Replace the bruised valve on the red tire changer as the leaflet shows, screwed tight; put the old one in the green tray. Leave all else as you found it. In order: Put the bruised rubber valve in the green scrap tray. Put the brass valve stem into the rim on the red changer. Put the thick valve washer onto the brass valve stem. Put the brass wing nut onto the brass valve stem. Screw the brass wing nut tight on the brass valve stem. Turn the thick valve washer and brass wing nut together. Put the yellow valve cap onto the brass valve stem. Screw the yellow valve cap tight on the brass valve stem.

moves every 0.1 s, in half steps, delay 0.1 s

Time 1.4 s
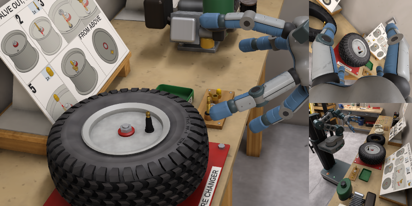C532 R524594415414539533534496594160t500407658i593500658m500593658r407500658e632592418

hold
R500494500
R500482500e500482500
R500466500e500464500
R500452500e500454500
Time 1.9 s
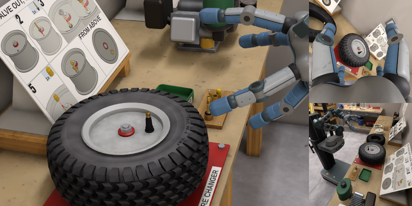C532 R524591415414539533534496594160t500407658i593500658m500593658r407500658e632591417

R500446500e499452496
R500454500e499456498
R501458502e500460500
R501466502e501464502
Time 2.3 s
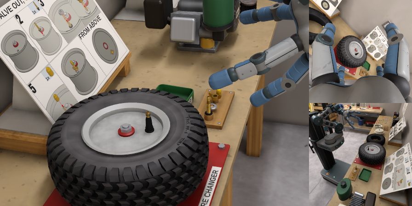C532 R524581415414539533534496594160t500407658i593500658m500593658r407500658e632581417

R500480500e502472506
hold
hold
hold
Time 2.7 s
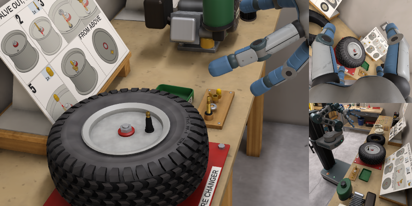C532 R524577415414539533534496594160t500407658i593500658m500593658r407500658e633575418

R500498500
hold
R498498501
R490498503498504501500e499490490
R479498506496508499500e500478475
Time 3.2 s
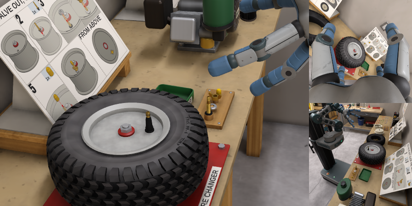C532 R523577415414539533534497594160t500407658i593500658m500593658r407500658e632575418

R464500512493512498500e495464460
R448508520489516497500e488452447
R436524532482520496500e473444439
R428544549475524492500e456440435
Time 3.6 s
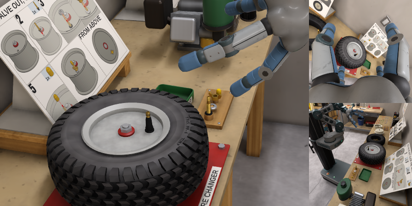C532 R515578418419543539544502590160t500407658i593500658m500593658r407500658e631567409

R429566565466528489500e436438439
R435584580459532488500e417442452
R450598590453536488500e406448474
R467604594447538489500e403456493
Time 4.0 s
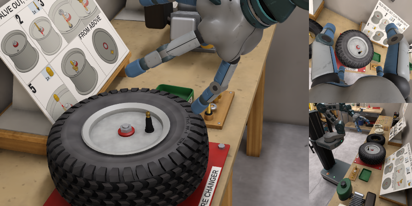C532 R500594433433560543565519574160t500407658i593500658m500593658r407500658e617553397

R483598592448538493500e408464511
R497586580451536495500e419472524
R505570563458530497500e436482530
R506550546469522500500
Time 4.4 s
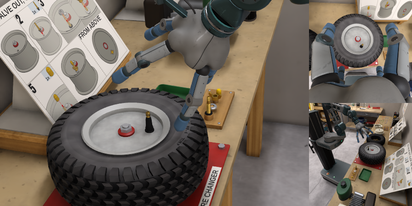C532 R498615451448579534583536543160t500407658i593500658m500593658r407500658e596545398

R505526526482512501500
R505510509
hold
hold
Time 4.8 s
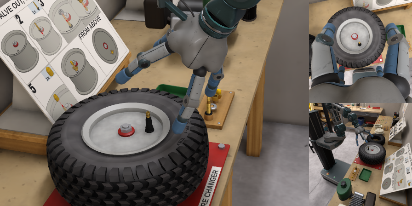C532 R499620455451582529586541532160t500407658i593500658m500593658r407500658e590543402

hold
Rt500506500i494500500m500494500r506500500
Rt500512500i488500500m500488500r512500500
Rt500511500i489500500m500489500r511500500
Rt500511499i489500499m500489499r511500499
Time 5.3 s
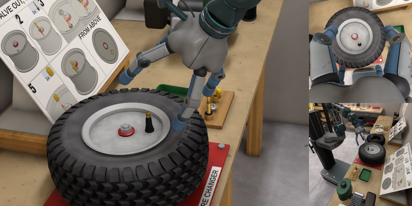C532 R499620455450582529586541532150t500416658i585500658m500585658r415500658e590543402

Rt500511500i489500500m500489500r511500500
Rt500511500i489500500m500489500r511500500
Rt500512500i488500500m500488500r512500500
Rt500512500i489500500m500489500r511500500
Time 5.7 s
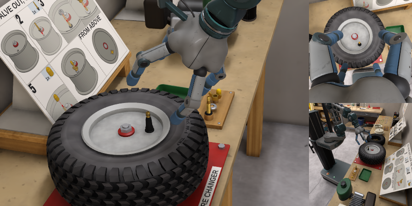C532 R499620455450582529586541532123t500430658i572500658m500572658r428500658e590543402

Rt500512500i489500500m500489500r511500500
Rt500512500i489500500m500489500r511500500
Rt500512500i489500500m500489500r511500500
Rt500512500i488500500m500488500r512500500
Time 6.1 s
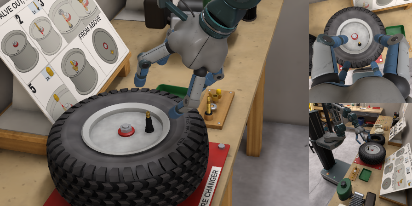C532 R499620455450582529586541532094t500445658i559500658m500559658r441500658e590543402

Rt500512500i488500500m500488500r512500500
Rt500512500i488500500m500488500r512500500
Rt500513500i487500500m500487500r513500500
Rt500513500i487500500m500487500r513500500
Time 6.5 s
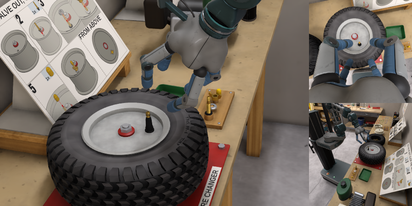C532 R499620455450582529586541532065t500461658i545500658m500545658r455500658e590543402

Rt500513500i487500500m500487500r513500500
Rt500506500i487500500m500487500r513500500
Rt500503499i491500499m500491499r509500499
Rt500509496i488500495m500488495r512500495
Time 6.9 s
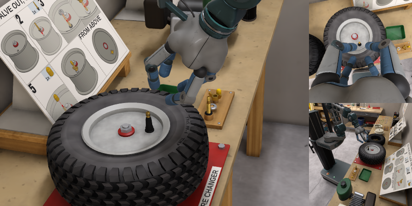C532 R499620455450582529586541532036t500474658i529500658m500529658r471500658e590543402

Rt500503500i496500500m500496500r504500500
Rt500507497i487500495m500487495r513500495
Rt500515492i475500486m500475486r525500486
Rt500502500i497500499m500497499r503500499
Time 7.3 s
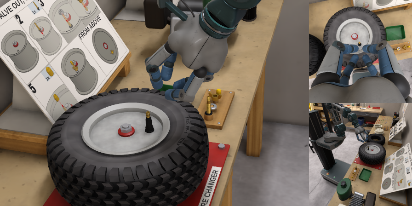C532 R499620455450582529586541532017t500481655i518500654m500518654r483500654e590543402

Rt500492505i511500506m500511506r489500506
hold
Rt500494502
hold
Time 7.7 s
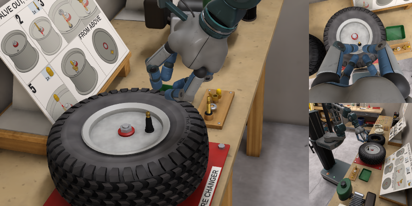C532 R499620455450582529586541532025t500478658i522500657m500522657r478500657e590543402

hold
R495506504
R488514508
R476524513
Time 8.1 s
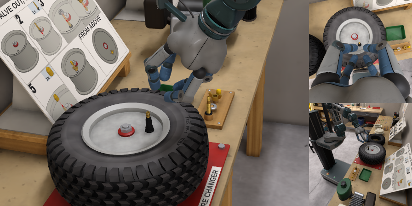C532 R498621456451582529586541532028t500476657i523500658m500523658r477500658e590543403

R467534515
R463546516
R466554513
R475554509
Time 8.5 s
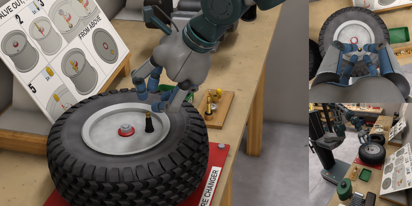C532 R491629459451582529586540532028t500476657i523500658m500523658r477500658e580541409

R485550506
R495542504
R498532501
R499520498
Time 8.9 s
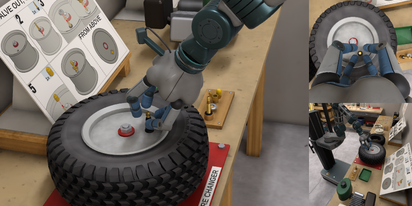C532 R488639460451582529586540532028t500476657i523500658m500523658r477500658e571541414

R499510498
hold
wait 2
Rt500505500i495500500m500495500r505500500
hold
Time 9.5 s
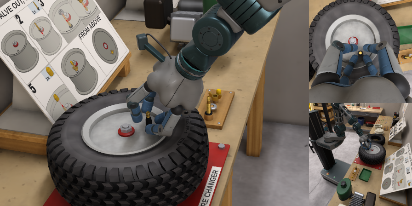C532 R488641460450582529586541532028t500476657i523500658m500523658r477500658e569541415

Rt500505500i494500500m500494500r506500500
Rt500505500i494500500m500494500r506500500
Rt500505500i494500500m500494500r506500500
Rt500505500i494500500m500494500r506500500
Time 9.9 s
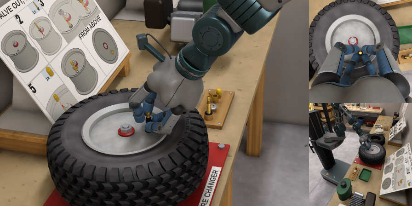C532 R488641460450582529586541532015t500482657i517500658m500517658r483500658e569541415

R501500502t500505500i494500499m500499499r500500499
Rt500505498i492500496m500491496r509500496
Rt500515491i476500485m500475484r526500484
Rt500520487i470500478m500467478r534500478
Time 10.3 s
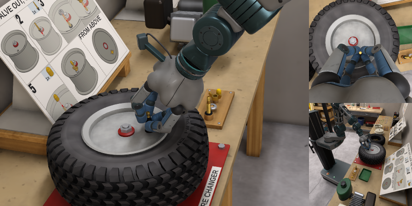C532 R488641460450582529586541532009t500486658i513500658m500515658r484500658e569541415

Rm500469479
R500496500t500518488r531500478
R500490500r531500479
R498482501t500519488i469500478m500468478r533500477
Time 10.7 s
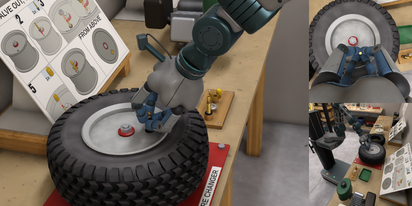C532 R488641460451582528586540532006t500488657i512500657m500513657r487500658e569541415

R499470504t500521486i466500474m500465474r536500473
R500456508t500524484i463500470m500461470r539500469
R503454520500502500500t500525482i462500468m500460468r541500467
R506468536498506499500
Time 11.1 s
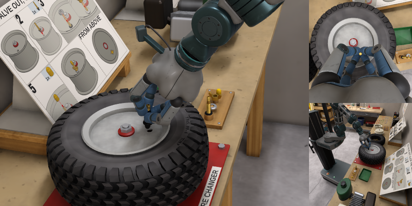C532 R488636461450582529586541532005t500488656i511500657m500513657r487500657e572541414

R506474561497508497500t500522485i465500472m500463471r538500470
R510478584497510497500t500517489i472500480m500470479r531500478
R513486602496514495500t500517490m500471480r531500479
R514496614495516495500
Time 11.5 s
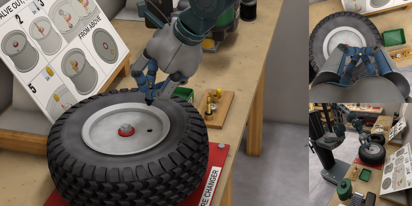C532 R490630473454584530588539526005t500488656i511500657m500513657r487500657e572541418

R515508618495516497500
R517520616497516497500
R514536606496516495500t500518489i470500479m499469478r533500477
R512554598496516495500t500521487i467500475m499465474r536500473
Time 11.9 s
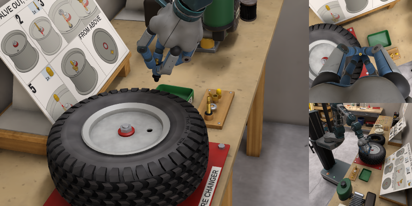C532 R494631497461586532592537514005t500488656i511500657m500513657r487500657e566542432

R511568592497516497500t500523484i464500471m499462470r539500469
R510578584499516498500t500524483i462500469m499461468r541500467
R509576570499516498500m499461468
R507564556499512498500m499461468
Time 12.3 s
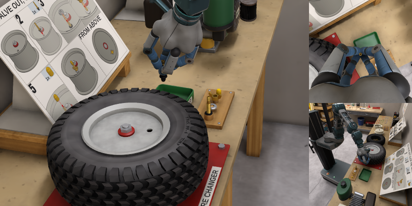C532 R496645518468588533594534502005t500489656i511500657m500512657r487500657e557548450

R507548542499510498500
R503532526
R499518513502502499500
Rt500522486i465501472m499463471r538501470
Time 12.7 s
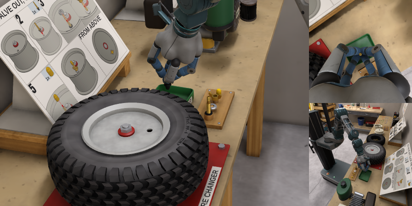C532 R498656527472589535595532495005t500489656i511500657m500512657r487500657e553554460

Rt500517490i472501480m499470479r531501478
Rt500516490m499470479r531501478
Ri472501480m499470479r531501478
R500502500i472501480m499470479r531501478
R499508498i472501480m499470479r531501478
